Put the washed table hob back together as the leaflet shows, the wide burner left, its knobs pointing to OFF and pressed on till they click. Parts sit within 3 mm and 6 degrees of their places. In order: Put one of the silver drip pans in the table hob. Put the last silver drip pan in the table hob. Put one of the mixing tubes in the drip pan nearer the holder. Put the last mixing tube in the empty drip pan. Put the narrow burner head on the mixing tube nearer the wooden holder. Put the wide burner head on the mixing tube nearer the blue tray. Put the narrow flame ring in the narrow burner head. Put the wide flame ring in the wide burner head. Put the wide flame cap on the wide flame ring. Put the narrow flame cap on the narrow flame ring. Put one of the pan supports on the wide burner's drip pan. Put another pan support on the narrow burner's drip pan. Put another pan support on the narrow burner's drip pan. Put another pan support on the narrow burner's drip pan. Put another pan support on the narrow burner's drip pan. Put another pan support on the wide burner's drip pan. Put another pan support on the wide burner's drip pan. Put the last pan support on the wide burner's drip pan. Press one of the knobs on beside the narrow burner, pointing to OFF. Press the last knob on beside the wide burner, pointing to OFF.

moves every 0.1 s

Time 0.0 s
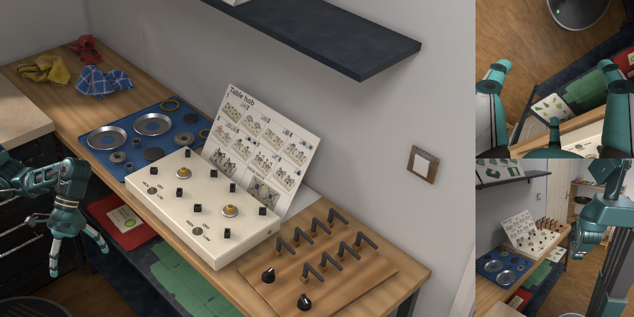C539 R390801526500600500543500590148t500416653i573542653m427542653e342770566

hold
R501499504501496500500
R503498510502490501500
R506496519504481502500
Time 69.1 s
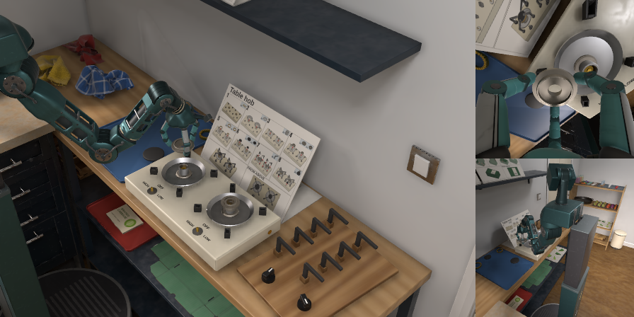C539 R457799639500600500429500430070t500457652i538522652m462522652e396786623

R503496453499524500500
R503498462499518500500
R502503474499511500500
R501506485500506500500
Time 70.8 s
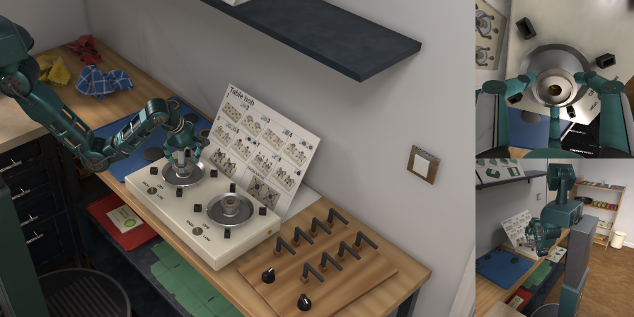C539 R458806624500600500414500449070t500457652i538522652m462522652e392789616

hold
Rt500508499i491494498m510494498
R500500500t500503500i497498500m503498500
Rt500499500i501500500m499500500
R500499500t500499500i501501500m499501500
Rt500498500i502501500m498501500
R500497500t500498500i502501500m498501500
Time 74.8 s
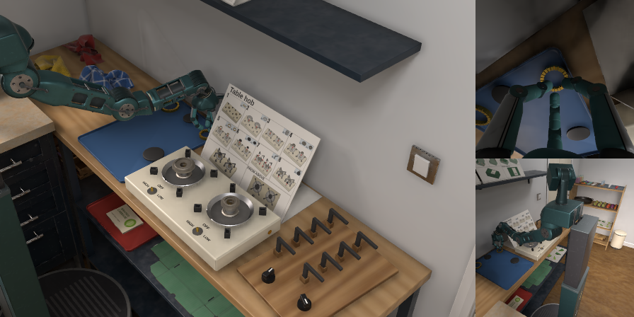C539 R474820697500600500467500406017t500488653i519511652m486508653e409764650

Ri496497500m505497500
Ri496497500
Ri496497500
R500501500i495497500
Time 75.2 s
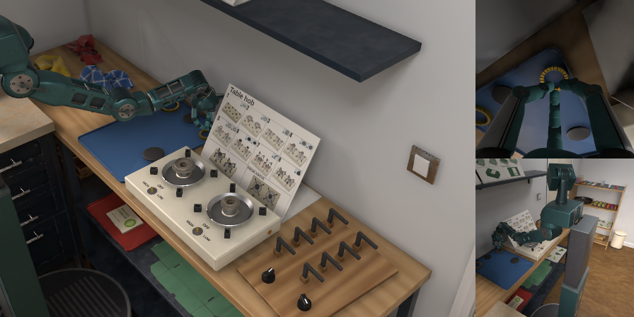C539 R474820697500600500467500406008t500490653i514508653m491505653e409764650

R500505501i495497500
R500510501t500501500i497499500m501499500
R500514501i497498500
R501515501
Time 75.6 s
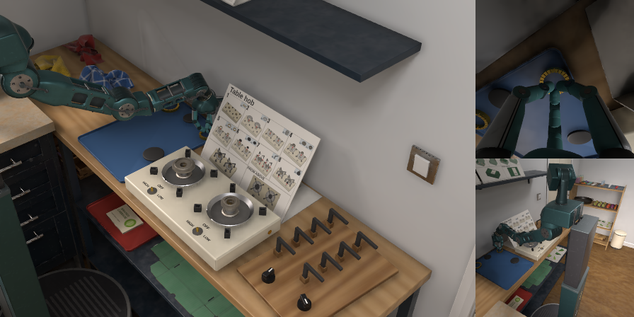C539 R474824697500600500467500406004t500490653i510506653m491505653e410764650

R501513500
R500508501
R495504506
R491501512
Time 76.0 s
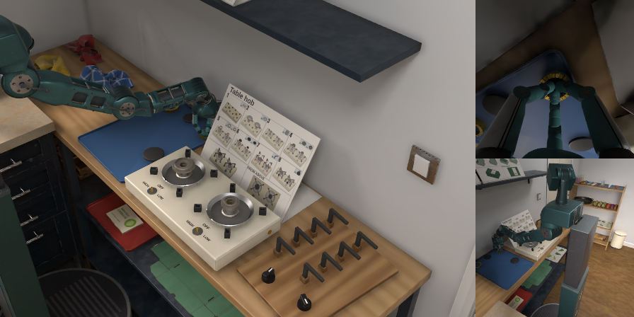C539 R473828698500600500467500406002t500491653i509505653m492505653e410763651

R490501514m499500500
R492499512t500499500
R495493507
R498487502
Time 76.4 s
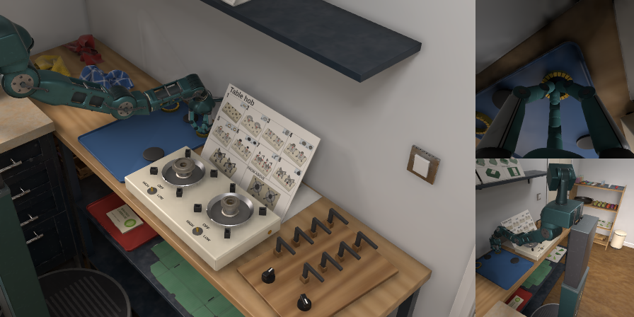C539 R470827703500600500467500406003t500491653i509505653m492505653e407764653

R500486499
R501488499
R501493499
hold
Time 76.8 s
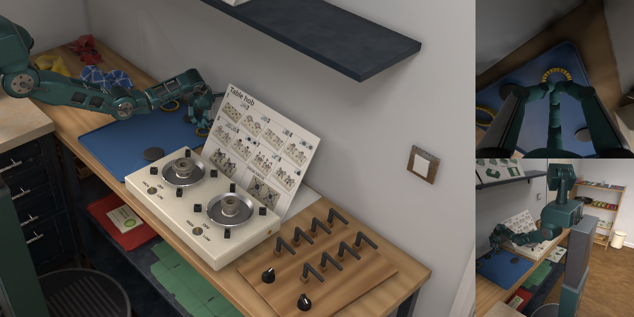C539 R470822703500600500467500406003t500490653i509505653m491505653e407765653

hold
hold
hold
R500498500500505499500t500498500i502501500m498501500
R500497500500509499500t500492500i507504500m493504500
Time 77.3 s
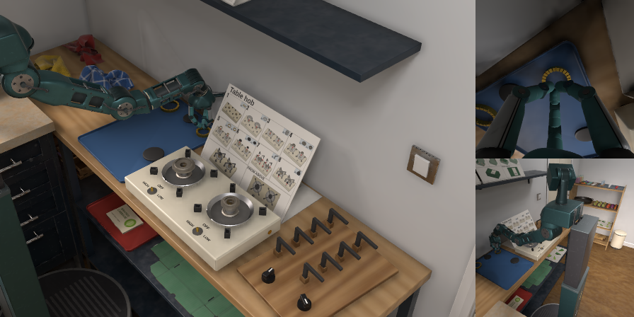C539 R470822702500600500466500406003t500490653i509505653m491505653e407765653

R499496500500511500500t500487500i512507500m488507500
R500496500500510500500t500483500i515509500m485509500
R501497499500507500500t500482500i516510500m484509500
R502498498500504500500t500482500i517510500m483510500
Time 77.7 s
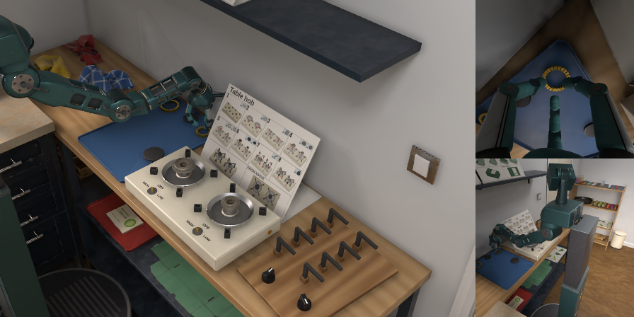C539 R470820702500600500452500412037t500472653i523513653m477513653e405767653

R502500498t500482500i517510500m483510500
R501503499t500484500i516509500m484509500
hold
hold
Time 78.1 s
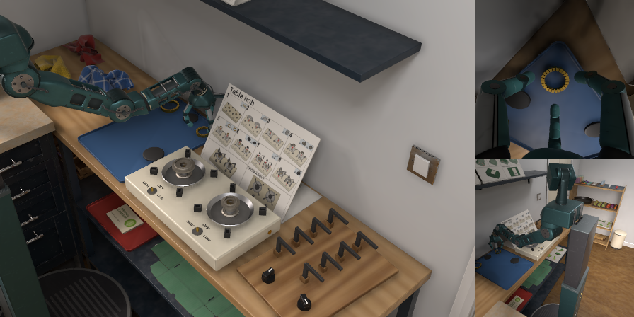C539 R471821702500600500451500413078t500452653i541524653m459524653e405767653

hold
Rt500499500
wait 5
R500505500t500505500i496497500m504497500
R500510500
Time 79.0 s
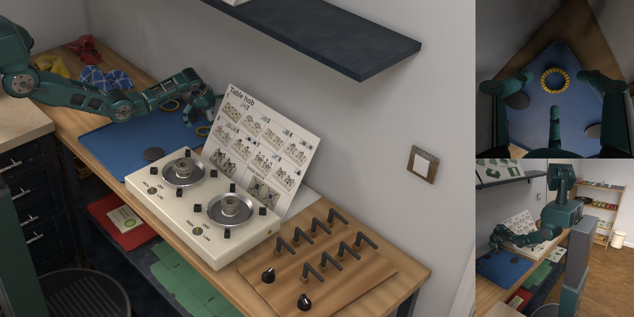C539 R471822702500600500451500413079t500453653i542524653m458524653e405767653

R500514500t500505500
R500516500t500505500i496497500m504497500
R500514500t500505500i496497500m505497500
R500510500t500506500i496497500
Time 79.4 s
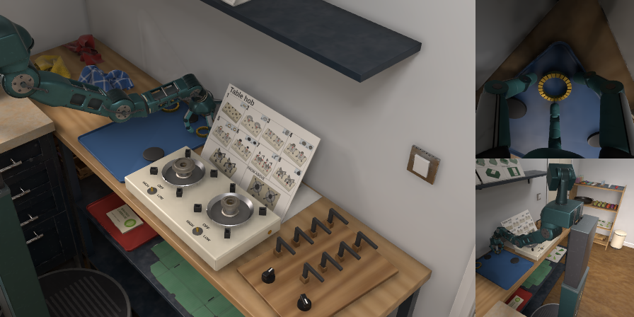C539 R471828702500600500451500413067t500459653i537521653m464521653e405767653

R500504500t500506500i495497500m505497500
Rt500506500i495497500m505497500
Rt500506500i495497500
Rt500506500i495497500m505497500
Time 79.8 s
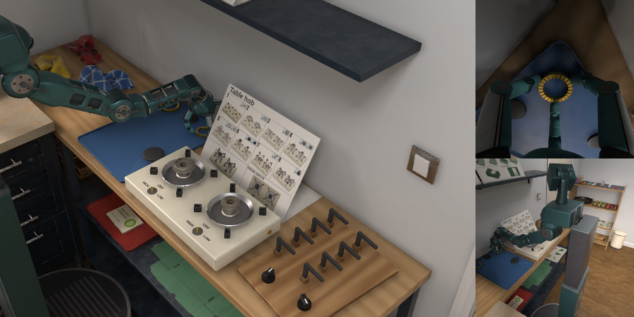C539 R471828702500600500451500413057t500465653i532519653m466519653e405767653

Rt500500499i495497500m505497500
Ri499500500m505497500
Rt500504499i497498499m503498499
Rt500509498i492495497m508496497
Rt500513497i487493495m512493495
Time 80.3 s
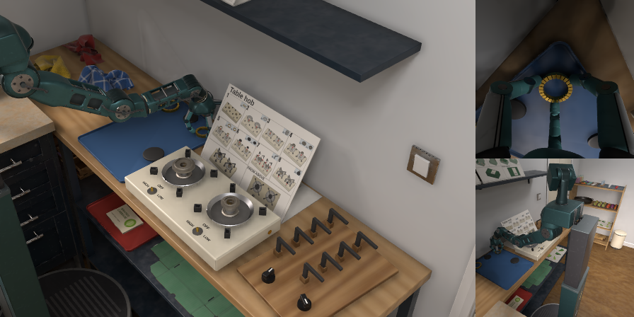C539 R471828702500600500451500413054t500467652i531518653m468518653e405767653

Ri486492495m514492495
Rt500511497
hold
hold
R500491500m513493496
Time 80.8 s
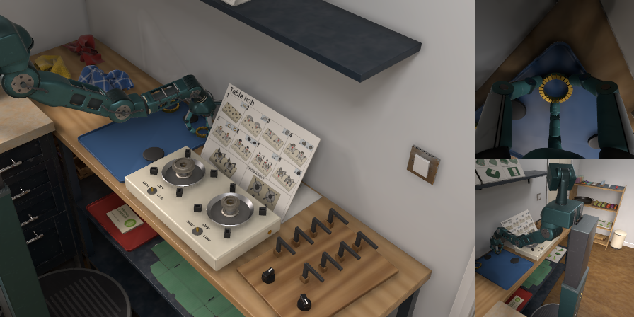C539 R471828702500600500451500413052t500468652i530518652m469518652e405767652

R499478499
R499461497
R496451494
R492446488500501500500
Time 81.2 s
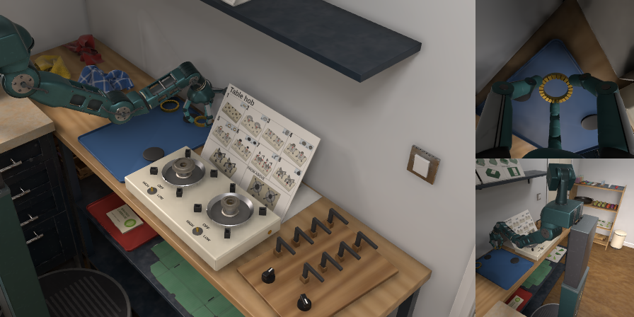C539 R469812700501600500451501413052t500468652i530518652m469518652e405768652

R487449482
R482458473499502501500
R478468467499503501500i486494496m514493496
R474480460499504501500i486494496m514493496
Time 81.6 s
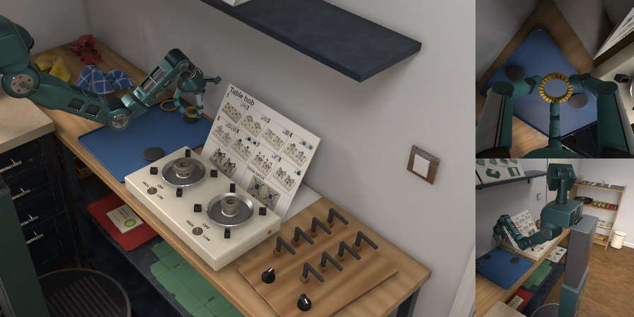C539 R462796689501600500448501415052t500468652i530518652m469518652e403772648

R473490454500505501500i486494496m514493496
R478496446500507501500i486494496m514493496
R487499440499510501500t500511496i486494496m514494496
R498500437499513501500i486494496m514494496
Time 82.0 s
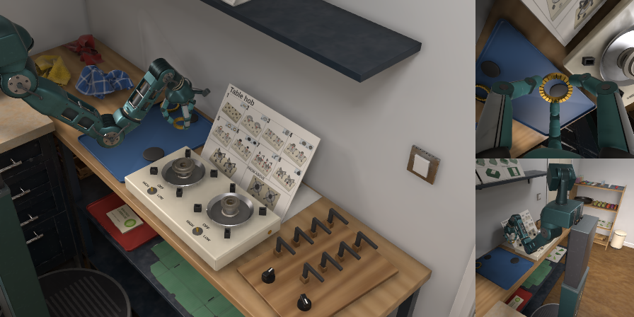C539 R455794669501600501440501420052t500468652i530518652m469518652e398781637

R507501436499514501500i486494496m514494496
R516500436500515501500i486494496m514494496
R521500438499515501500i486494496m514494497
R525499440499515500500i486494496m514494497
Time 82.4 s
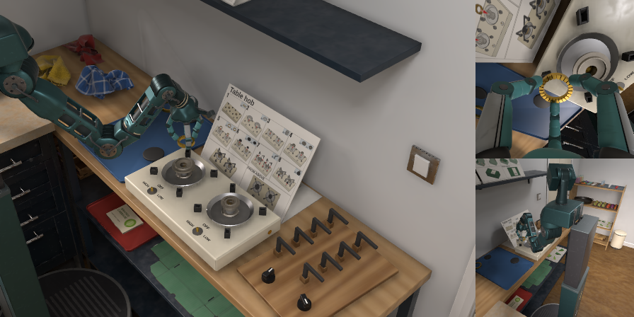C539 R461794640500600500423500436052t500468652i531518652m469518652e400783625

R528500441499514500500i486494496m514494496
R530500442500513500500i486495496m514494496
R532499442500513500500i486495496m514494496
R533499444499512499500i486495496m514494496
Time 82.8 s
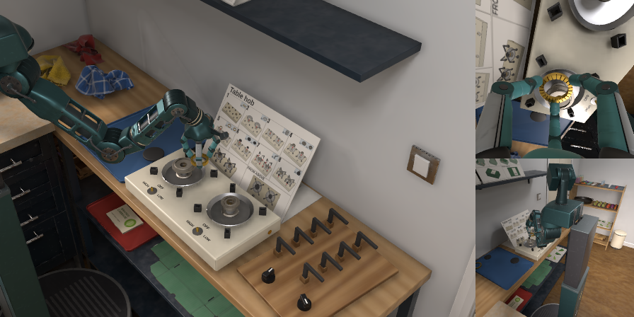C539 R474794616499600501412500452052t500468652i531518652m469518653e406778613

R533500445499511499500i486495496m514494496
R532500447499510499500i486495496m514494496
R531501448500510499500i486495496m514494496
R528501452500508499500i485495496m514494496
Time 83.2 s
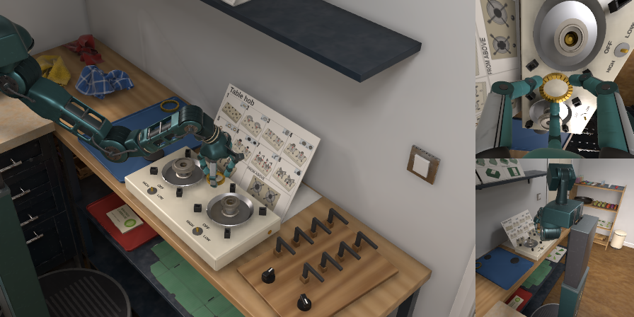C539 R487795594499600501406500465052t500468652i531518652m469518653e413768602

R525502457499507499500i485495496m514495496
R521502466499506499500i485495496m514495496
R516503474499504499500i485495496m515495496
R511505483499502499500i485496496m515495496
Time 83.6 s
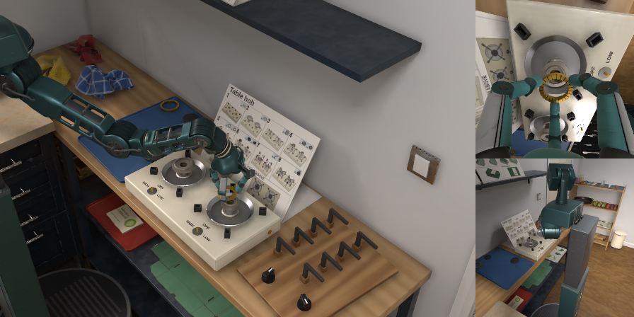C539 R495796580499600500404499472052t500468652i531518652m469518653e418758595

R507507491499501499500i485496496m515495496
R503505497500501499500i485496496m515495496
R501502499i485496496m515495496
Ri485496496m515495496
